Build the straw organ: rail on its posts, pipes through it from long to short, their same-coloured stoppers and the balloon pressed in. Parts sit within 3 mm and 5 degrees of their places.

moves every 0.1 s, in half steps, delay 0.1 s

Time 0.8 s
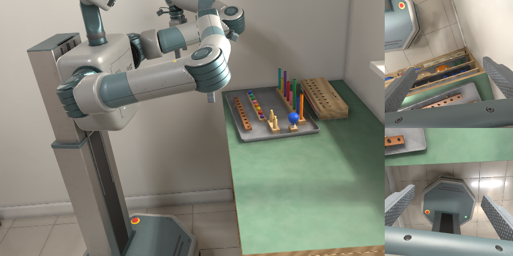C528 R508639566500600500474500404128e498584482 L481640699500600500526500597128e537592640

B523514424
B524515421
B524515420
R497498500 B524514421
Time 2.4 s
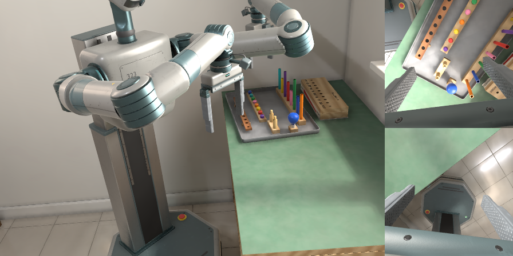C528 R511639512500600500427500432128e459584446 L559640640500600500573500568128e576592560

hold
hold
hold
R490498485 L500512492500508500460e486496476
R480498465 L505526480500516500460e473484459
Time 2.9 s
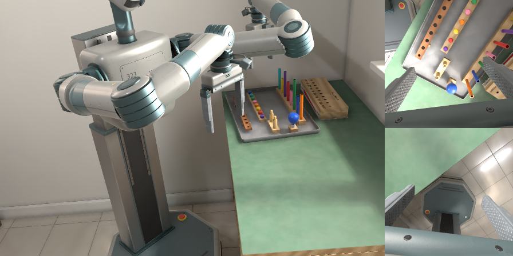C528 R511639512500600500427500432128e459584446 L559640640500600500573500568128e575592560

R465498438 L510548463500526500460e464502439
R452498417 L514560453500534500460
R441498404 L516572447501540499460
R434498400 L518576448501542499482
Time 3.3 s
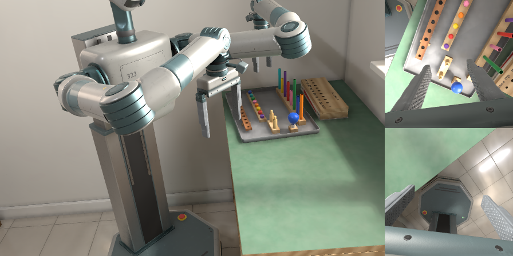C528 R506639501500600500427500432128e448586438 L562648633499600500583501555043e570594550

R428498401e395512446 L518582451499544499500
R423498404e381486452 L515584457499544499500
R419498408e378486458 L511588464499544499500
R416498411e378494463 L507590471500542497500
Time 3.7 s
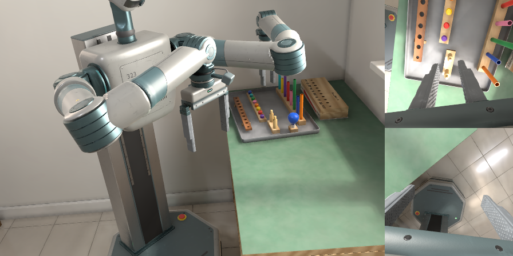C528 R494639484500600500427500432128e428586429 L565663625499600500595501532036e564606541

R411498417e380510468 L504588481501540499500
R408498420e382514475 L502584489501536499500
R404498427e378518479 L501570496500526500500
R401498430e376516486 L500554500
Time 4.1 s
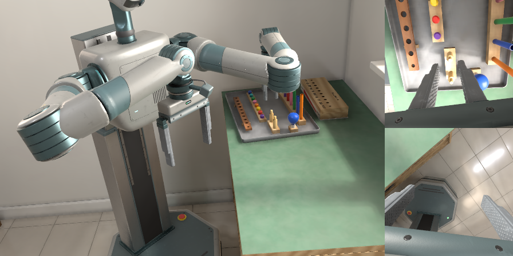C528 R479639469500600500427500432128e406587424 L566678622500600501600500509036e560618538

R397498437 L499530501499504499500
R393498442 L499514501
R391498447
R389500452
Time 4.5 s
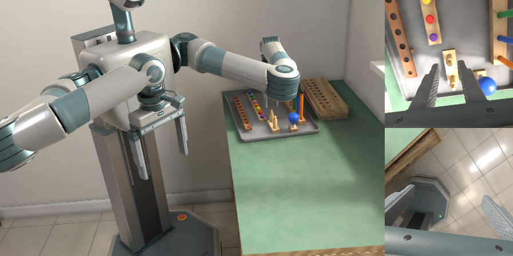C528 R462639458500600500427501432128e384591423 L566684622500600500600500506036e560621538

R394498459
R398498465
R410498474e405508526
R426498480e420506524
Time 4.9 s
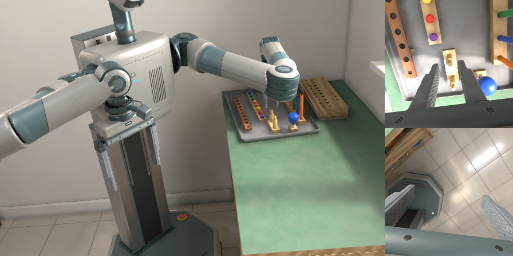C528 R444639451501600500427501432128e363594427 L566684621500600500600500506036e560621538

R443498488
R460498493
R476498497
hold
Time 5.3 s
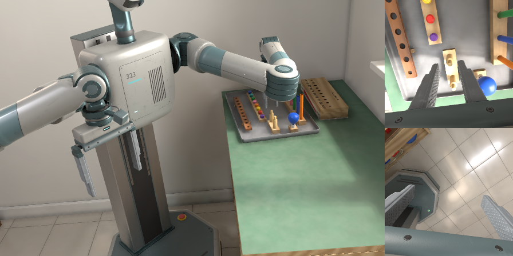C528 R434639448500600500427500432128e354595430 L566684621500600500600500506036e560621538

hold
R500498503
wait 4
R499496504 L499498504
hold
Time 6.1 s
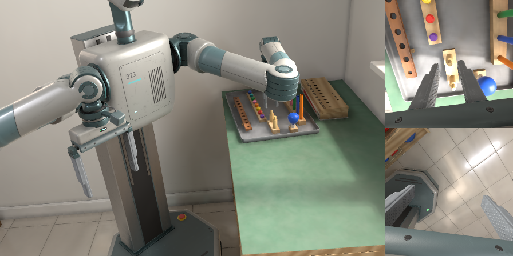C528 R433639448500600500427500432128e354595430 L566684621500600500600500506036e560621538

hold
hold
R500498503
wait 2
L501512501
L503526500
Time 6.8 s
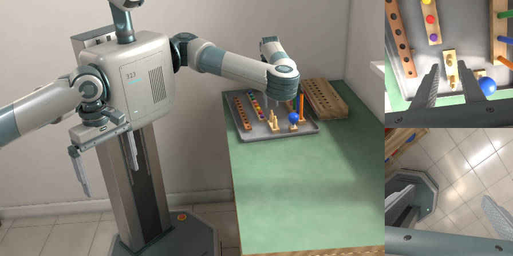C528 R433639448500600500427500432128e354595430 L566684622500600500600500506036e560621538

L503540500
L501548501
L501552501
L500552503
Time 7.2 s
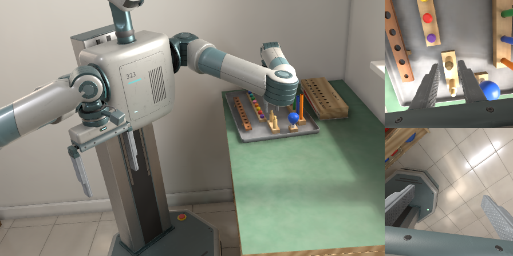C528 R433639448500600500427500432128e354595430 L567691621500600500600500506036e558627538

L500548503
L500540503
L500526503
hold
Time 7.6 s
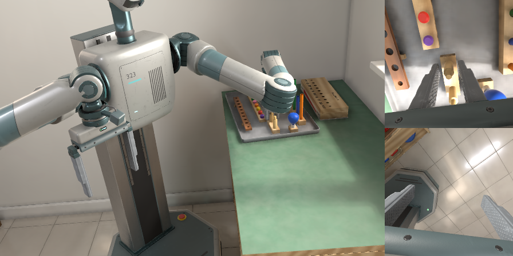C528 R433639448500600500427500432128e354595430 L567699621500600500600500506036e557633538

hold
L499500501500500500464
hold
hold
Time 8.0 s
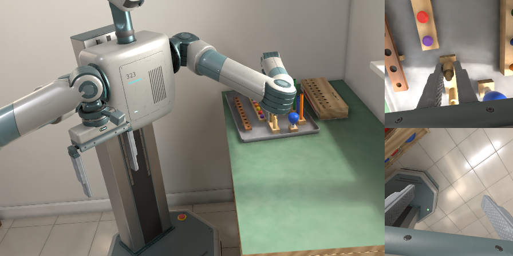C528 R433639448500600500427500432128e354595430 L567699621500600500600500506017e556633538

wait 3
L500482503
L500462503
L501436501
L503416503500502500500
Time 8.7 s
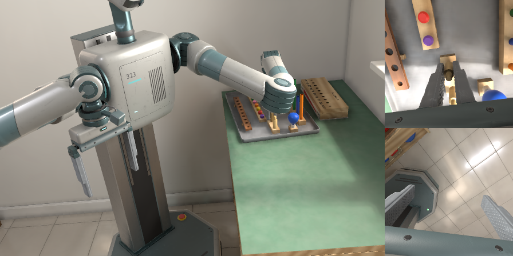C528 R433639448500600500427500432128e354595430 L567696622500600500600500506017e558630538

L510394504
L520382505500502500500
L536378506500502500500
L553384508499504501500
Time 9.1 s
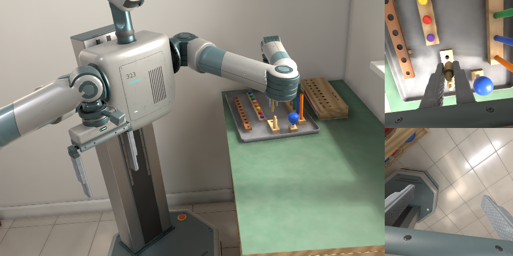C528 R433639448500600500427500432128e354595430 L569678622500600500600500505017e561615539

L575398510
L597418513500504500500
L615444514
L625468515499504499500
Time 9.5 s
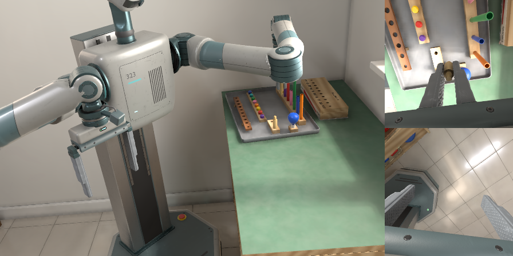C528 R433639448500600500427500432128e354595430 L582661623499600500600501503017e565604543

L631488515
L632502516500504497500
L631512515
L626518514
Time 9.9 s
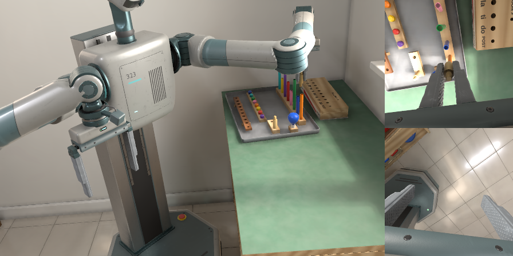C528 R433639448500600500427500432128e354595430 L604659626499600500600501501017e571603551

L614528513500502497500
L601536512
L584546510498502496500
L567552507498502496500
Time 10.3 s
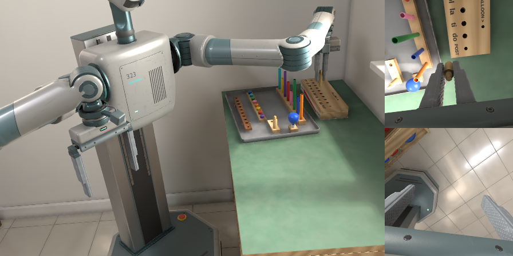C528 R433639448500600500427500432128e354595430 L624663628499600501600501499017e577605560

L547560505
L531566505500502497500
L516562501
L507552501
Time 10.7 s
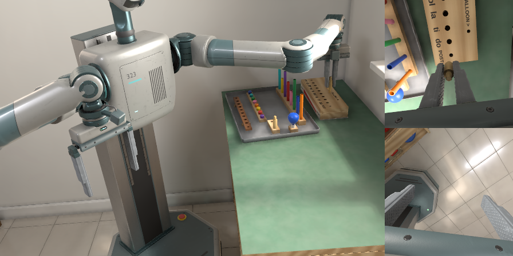C528 R433639448500600500427500432128e354595430 L632674629500600500600500498017e578611564

L500532500
L499514501
hold
hold
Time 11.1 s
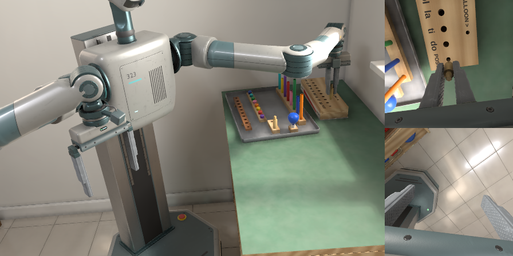C528 R433639448500600500427500432128e354595430 L632679628500600500600500498017e578614564

hold
hold
L497498500
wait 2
L497510500
L499522499
L499532499
